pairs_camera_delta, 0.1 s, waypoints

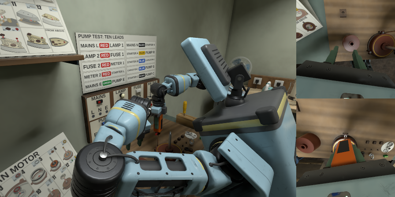R 58 150 940, 1 95 33, 42 -30 85, 42. L -63 204 718, -15 84 52, 84 -17 51, 45. Base. Camera 651, 1 -94 -33

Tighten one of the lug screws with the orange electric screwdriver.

R: position x=+0 y=-2 z=-1 rotation rx=+0.0 ry=-1.3 rz=-0.5 grip=-10 | L: position x=+0 y=-1 z=+1 | base forward=-1 left=+0 turn_left=+0.0
